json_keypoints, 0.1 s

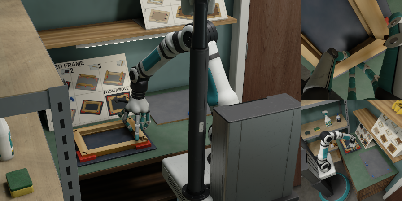R 511 198 39, -1 11 -99, 1 -99 -11, 29, tips 0 -23 146, 112 -37 129, 12 19 146, -12 19 146, -104 -34 137. Base. Camera -1056 694 976, 84 -31 -44, -35 -94 -2
{"arm": {"points": [512.5, 184.6, 158.3, 510.7, 222.0, 41.7, 511.5, 173.1, 36.3], "thumb": [0.0, -23.1, 146.2], "index": [111.6, -36.6, 129.4], "middle": [11.8, 18.8, 145.9], "ring": [-12.4, 18.8, 145.7], "little": [-104.0, -33.9, 136.9]}, "base": [0.0, 0.0, 0.000]}

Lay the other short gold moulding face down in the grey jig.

{"arm": {"points": [510.6, 185.8, 158.3, 510.0, 214.6, 40.5, 510.2, 180.6, 37.2], "thumb": [0.0, -8.4, 139.0], "index": [111.3, -36.6, 129.7], "middle": [7.7, 8.0, 140.9], "ring": [-8.1, 8.0, 140.5], "little": [-108.9, -35.4, 132.4]}, "base": [-0.1, 0.1, 0.000]}
